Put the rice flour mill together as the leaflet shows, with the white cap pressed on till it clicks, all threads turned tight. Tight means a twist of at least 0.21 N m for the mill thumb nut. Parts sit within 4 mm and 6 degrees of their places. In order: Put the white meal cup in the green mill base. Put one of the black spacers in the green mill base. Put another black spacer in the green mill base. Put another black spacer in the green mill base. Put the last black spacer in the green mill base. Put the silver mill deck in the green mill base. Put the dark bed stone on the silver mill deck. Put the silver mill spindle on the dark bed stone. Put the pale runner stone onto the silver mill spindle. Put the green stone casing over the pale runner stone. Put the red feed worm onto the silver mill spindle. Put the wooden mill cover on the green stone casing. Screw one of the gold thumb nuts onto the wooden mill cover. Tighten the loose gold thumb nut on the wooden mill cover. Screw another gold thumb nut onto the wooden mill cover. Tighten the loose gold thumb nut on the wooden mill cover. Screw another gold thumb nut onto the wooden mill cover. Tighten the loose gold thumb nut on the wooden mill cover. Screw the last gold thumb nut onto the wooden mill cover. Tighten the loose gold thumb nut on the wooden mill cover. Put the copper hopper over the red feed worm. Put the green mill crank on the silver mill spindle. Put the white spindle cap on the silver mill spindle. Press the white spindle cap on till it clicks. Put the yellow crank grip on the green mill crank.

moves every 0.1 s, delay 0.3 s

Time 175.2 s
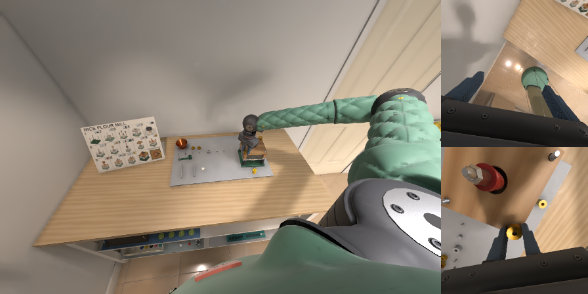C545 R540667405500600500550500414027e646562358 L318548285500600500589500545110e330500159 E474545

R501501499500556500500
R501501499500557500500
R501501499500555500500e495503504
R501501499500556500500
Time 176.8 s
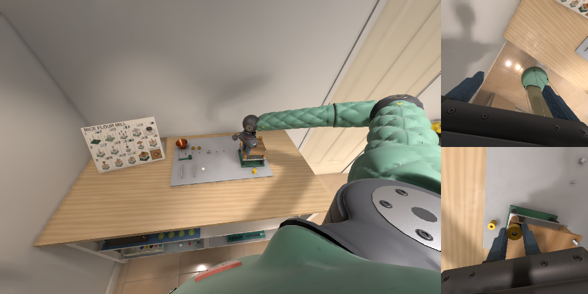C545 R539667405500600500468500595027e647567357 L318548285500600500589500545110e330500159 E474545

hold
hold
R501500500500500500510
R501500500500500500508
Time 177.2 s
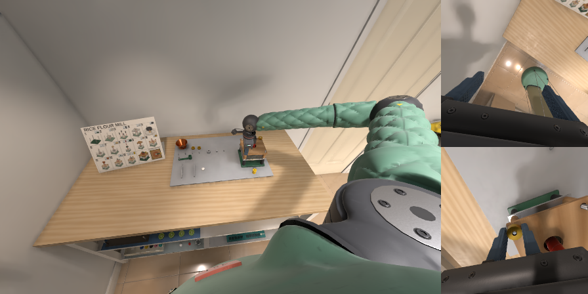C545 R539667405500600500506500600027e647567357 L318548285500600500589500545110e330500159 E474545

hold
R501499499
R501499498500496500500
R501498498500478500500
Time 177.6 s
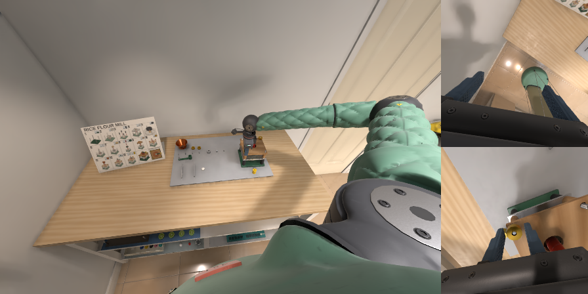C545 R539668406500600500506500600037e647567357 L318548285500600500589500545110e330500159 E474545

R501498499500459500500e495498505
R501498499500451501500
R500499499500450501500
R501499499500448500500e495499505
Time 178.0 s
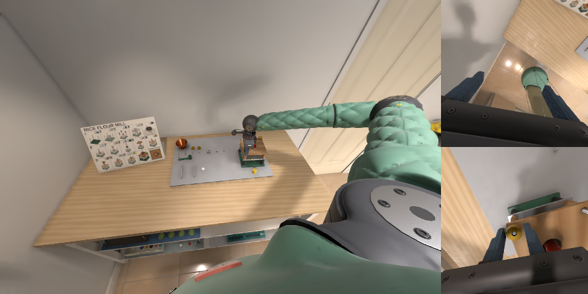C545 R540667405500600500483500599035e647567356 L318548285500600500589500545110e330500158 E474545

R501499499501448500500
R500498499501449500500
R501499499500449500500e494497506
R501498499500449500500
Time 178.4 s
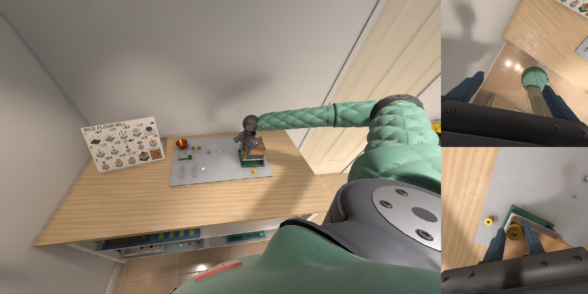C545 R540668405500600500419500558035e647566357 L318548285500600500589500545110e330500158 E474545

R501498499500448500500
R501499499500448500500
R501499499500449500500e495499505
R501499499500449500500
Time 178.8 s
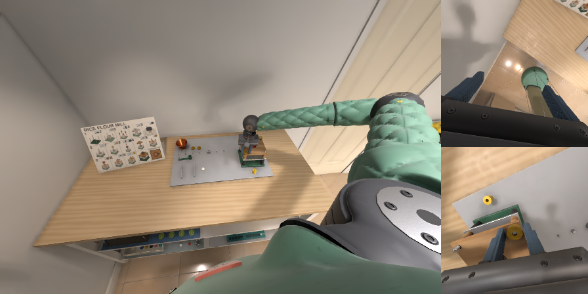C545 R540667405500600500401500484035e647565357 L318548285500600500589500545110e330500158 E474545

R501499500500449500500
R501499500500448500500e495498505
R501498499500448501500
R501498499500448501500
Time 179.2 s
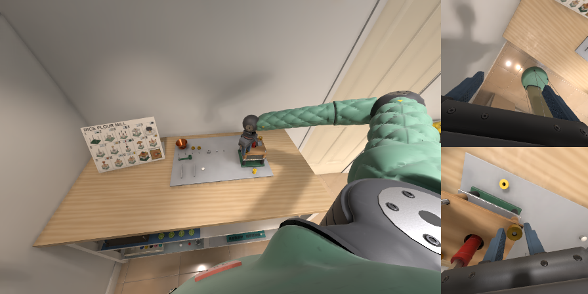C545 R540667405500600500441500419035e647564357 L318548285500600500589500545110e330500158 E474545

R501500499501449500500e495498505
R501499499501448500500
R500498500500449500500
R501499499500449500500
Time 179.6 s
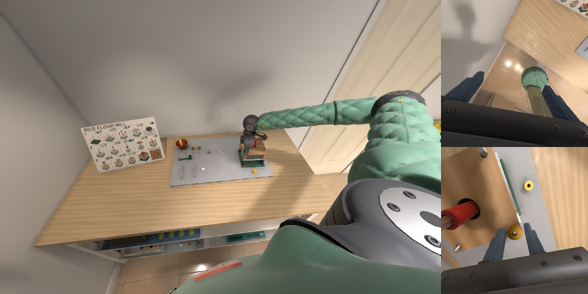C545 R540667405500600500516500401035e647563358 L318548285500600500589500545110e330500158 E474545

R501499499500449500500e495498505
R501499499500450500500
R500498500500449500500
R500499499500449500500e494497506
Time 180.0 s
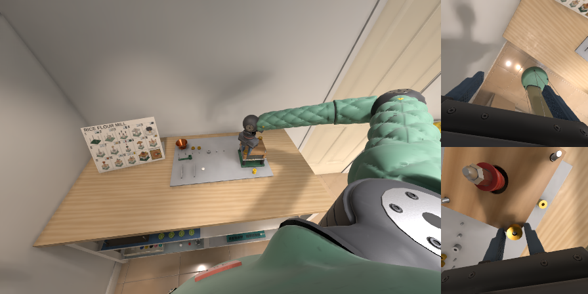C545 R540667405500600500581500442035e647562358 L318548285500600500589500545110e330500158 E474545

R500499499500448500500
R501499499500448500500
R501499499500451500500
R501498499501471500500
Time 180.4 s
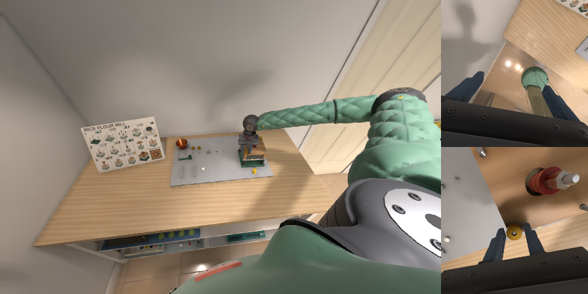C545 R539667405500600500599500515035e646561358 L318548285500600500589500545110e330500158 E474545

R501499499501490500500
R501499499500498500500
R500499500500500500465
hold
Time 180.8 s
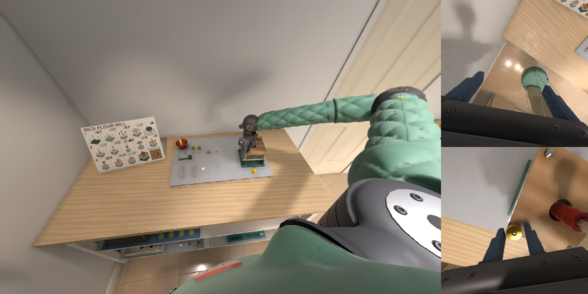C545 R540667405500600500576500566035e646561358 L318548285500600500589500545110e330500158 E474545

R501499499
hold
R501499499500504500500e495498505
R502499499500523500500e495497505
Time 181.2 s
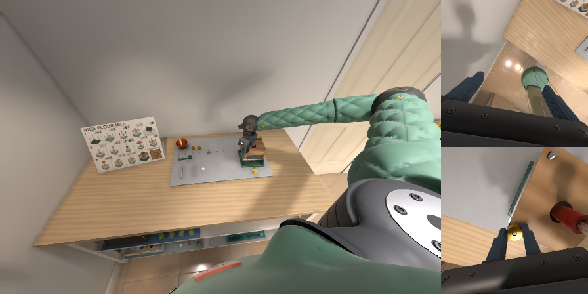C545 R539667405500600500575500566027e646561358 L318548285500600500589500545110e330500158 E474545

R502499499500544500500
R502499499500553500500
R501499499500555500500
R501499499500554500500e496502504
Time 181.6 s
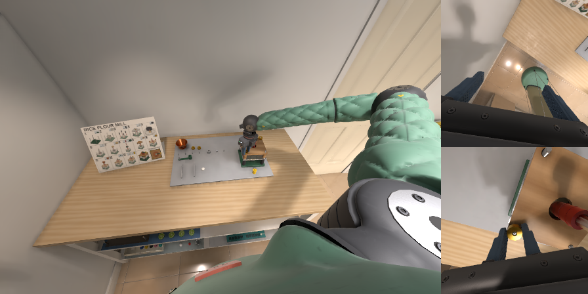C545 R540667405500600501589500546027e646560359 L318548285500600500589500545110e331500158 E474545

R501499499500556501500
R501499499500555501500
R501499499500555500500e497502503
R501499499500554500500
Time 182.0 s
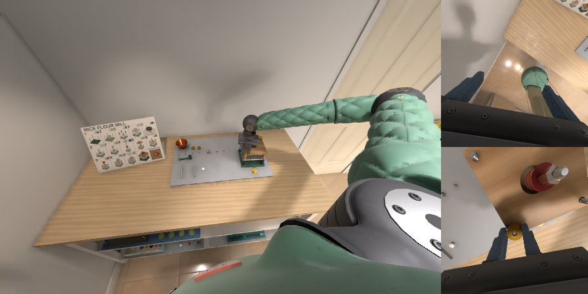C545 R540667405500600501594500466027e646561358 L318548285500600500589500545110e330500158 E474545

R501499499500555500500
R501499499500555500500
R501499499500555500500e496501504
R501499499500555501500
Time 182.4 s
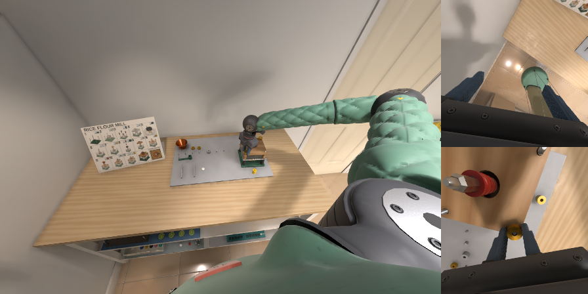C545 R540668405500600500538500407027e646563358 L318548285500600500589500545110e330500158 E474545

R500499499500555501500
R500499499500556500500
R500499499500556500500e496501504
R500499500500556500500
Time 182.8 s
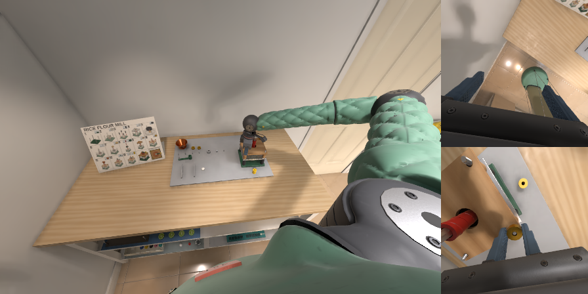C545 R540667405500600500457500410027e647564357 L318548285500600500589500545110e331500158 E474545

R500499500500554500500
R501499500500555500500
R501499500500556500500e497502503
R501499500500555500500
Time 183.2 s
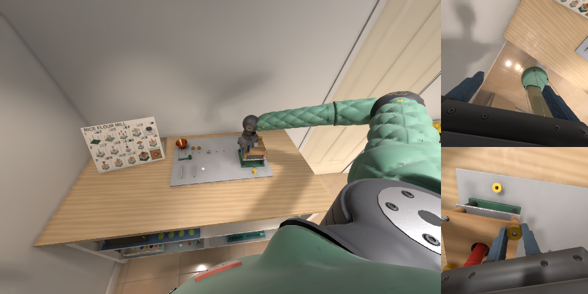C545 R539668405500600500404500471027e647565357 L318548285500600500589500545110e330500159 E474545

R501499500500555500500
R501499500500556500500e495503504
R501499500500556500500
R501499500500555500500
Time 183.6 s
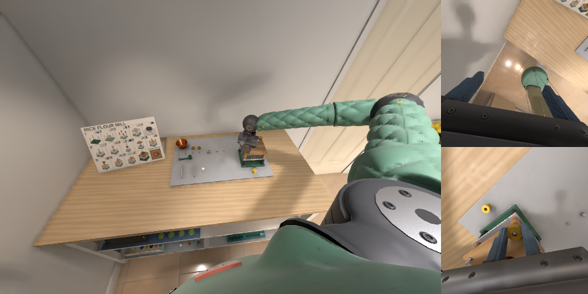C545 R539667405500600500414500552027e647566357 L318548285500600500589500545110e331500159 E474545

R501499500500551500500
R501499500500533500500
hold
hold
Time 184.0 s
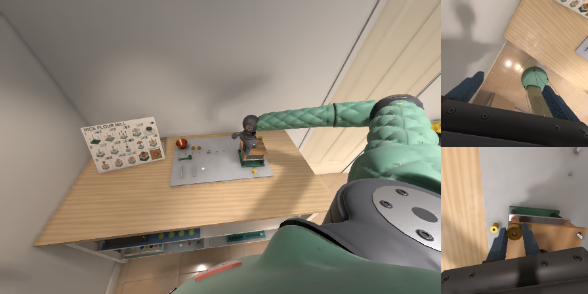C545 R539667405500600500481500598027e648567356 L318548285500600500589500545110e331500158 E474545

hold
R502499500500500500510
R502499500500500500508
hold
R501499499
